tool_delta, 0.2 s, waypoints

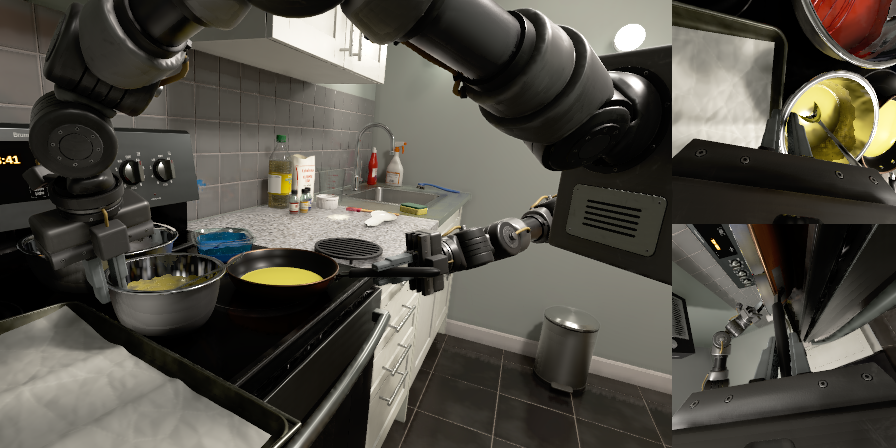R 93 234 639, -88 13 -45, 17 98 -4, 15. L -278 214 470, -7 94 32, 62 -21 75, 11. Camera 291, 1 23 97, 100 -6 0

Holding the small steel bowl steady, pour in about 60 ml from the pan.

R500490496501498498485 L500500499501499499489
